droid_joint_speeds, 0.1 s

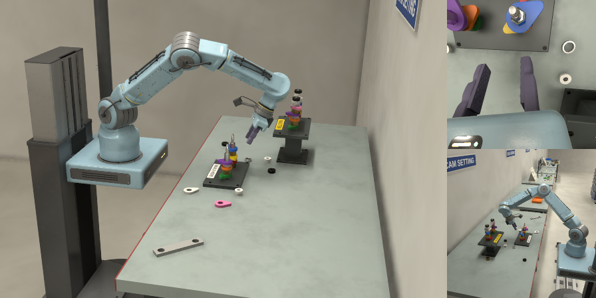R joints 28 47 46 87 -64 107 -22, 545 -27 132, -44 -10 -89, -22 97 0, 41. Torso joints 511. Base. Camera 790 -1773 783, -17 91 -37, 98 20 2

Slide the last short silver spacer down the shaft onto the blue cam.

[-0.17, 0.02, 0.28, 0.48, 0.02, -0.79, 0.52, 0.43, -0.006, 0.000, 0.000, 0.00]
